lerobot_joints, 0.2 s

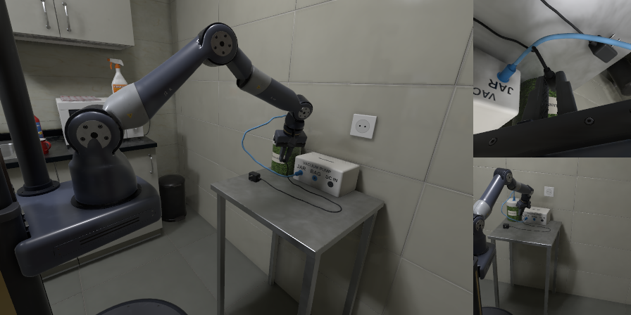R joints 24 60 54 23 64 -84, 650 -180 122, 21 30 -93, -76 65 3, 12. Torso joints 529. Base. Camera -113 -610 402, 71 63 -31, 67 -74 3
{"j1.pos": 24.3, "j2.pos": 59.8, "j3.pos": 54.0, "j4.pos": 23.4, "j5.pos": 63.8, "j6.pos": -83.7, "grip.pos": 11, "t1.pos": 529.5, "forward.pos": 0.0, "left.pos": 0.0, "turn_left.pos": 0.0}

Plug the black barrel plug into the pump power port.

{"j1.pos": 26.6, "j2.pos": 58.1, "j3.pos": 56.9, "j4.pos": 21.6, "j5.pos": 57.8, "j6.pos": -72.0, "grip.pos": 0, "t1.pos": 529.5, "forward.pos": 0.0, "left.pos": 0.0, "turn_left.pos": 0.0}
